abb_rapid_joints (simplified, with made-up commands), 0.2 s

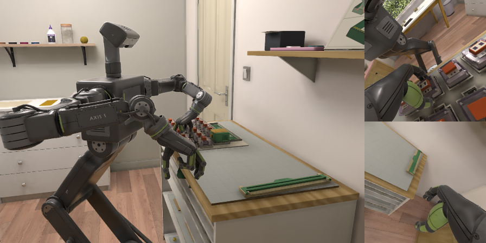R joints 93 89 -84 119 87 -61 11, 421 -358 1001, 0 0 -100, 94 35 0, 67, tips 14 6 125, 24 88 126, 7 88 125, -10 41 66, -21 39 59. L joints 90 77 -101 126 120 -90 -105, 237 279 907, 0 0 -100, 87 49 0, 51, tips 16 -13 125, 24 -79 126, 6 -79 126, -10 -43 56, -22 -42 51. Torso joints 396. Base. Camera 637 -1065 1339, -28 93 -24, 96 29 -1
T_ROB_R: MoveAbsJ [92.7,88.7,-84.2,118.7,87.0,-61.1,11.4], v10, fine, tool0;
T_ROB_R: g_MoveTo 66.7;
T_ROB_R: Set_thumb [14.4,6.0,124.5];
T_ROB_R: Set_index [23.9,87.6,125.5];
T_ROB_R: Set_middle [6.7,87.7,125.3];
T_ROB_R: Set_ring [-10.2,40.6,65.8];
T_ROB_R: Set_little [-21.3,39.5,59.2];
T_ROB_L: MoveAbsJ [89.6,76.9,-100.5,125.8,119.6,-89.7,-104.6], v10, fine, tool0;
T_ROB_L: g_MoveTo 51.0;
T_ROB_L: Set_thumb [15.7,-12.7,124.6];
T_ROB_L: Set_index [24.1,-78.9,125.7];
T_ROB_L: Set_middle [6.4,-78.6,125.6];
T_ROB_L: Set_ring [-10.1,-42.7,55.8];
T_ROB_L: Set_little [-21.9,-41.6,51.0];
Set_torso [395.5];
Set_base [0.0,0.0,0.0];

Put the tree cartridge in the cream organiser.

T_ROB_R: g_MoveTo 66.8;
T_ROB_R: Set_thumb [14.5,6.0,124.6];
T_ROB_R: Set_index [23.9,87.4,125.5];
T_ROB_R: Set_middle [6.6,87.6,125.3];
T_ROB_R: Set_ring [-10.3,40.6,65.2];
T_ROB_R: Set_little [-20.9,39.5,59.4];
T_ROB_L: MoveAbsJ [91.1,76.7,-99.0,125.8,121.6,-91.1,-103.0], v80, fine, tool0;
T_ROB_L: g_MoveTo 68.9;
T_ROB_L: Set_thumb [15.7,-4.1,124.6];
T_ROB_L: Set_index [24.1,-89.0,125.7];
T_ROB_L: Set_middle [6.4,-88.9,125.6];
T_ROB_L: Set_ring [-10.1,-40.7,58.3];
T_ROB_L: Set_little [-21.9,-40.6,53.0];
Set_base [-0.1,0.2,0.0];
